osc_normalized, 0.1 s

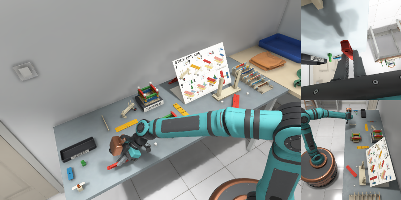R 689 295 73, 32 68 -66, -90 43 0, 11. Base. Camera 214 519 902, 51 -53 -67, -77 -63 -9

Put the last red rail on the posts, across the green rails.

[-0.005, -0.087, 0.019, -0.001, -0.001, -0.109, 0.99, 0.000, 0.000, 0.000]
